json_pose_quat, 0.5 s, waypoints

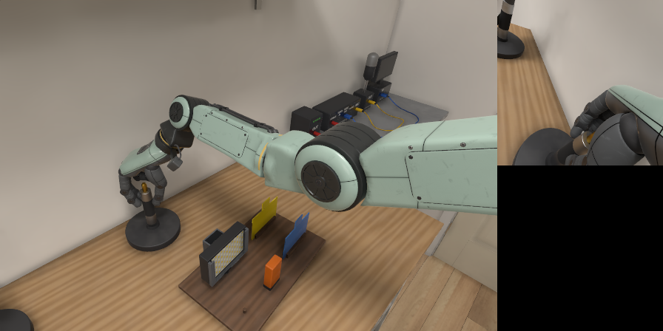R 858 -35 115, 0 0 -100, 87 49 0, 22, tips 19 35 148, 31 77 149, 8 75 150, -13 49 80. Base. Camera 336 297 641, 45 -67 -59, -82 -58 3
{"arm": {"position": [0.858, -0.035, 0.115], "rotation": [0.002, 0.503, 0.864, 0.001], "gripper": 0.022, "thumb": [0.019, 0.035, 0.148], "index": [0.031, 0.077, 0.149], "middle": [0.008, 0.075, 0.150], "ring": [-0.013, 0.049, 0.080]}, "base": [0.000, 0.000, 0.000]}

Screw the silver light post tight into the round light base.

{"arm": {"position": [0.858, -0.035, 0.114], "rotation": [0.002, 0.580, 0.815, 0.001], "gripper": 0.020, "thumb": [0.020, 0.036, 0.148], "index": [0.031, 0.073, 0.150], "middle": [0.008, 0.072, 0.150]}}
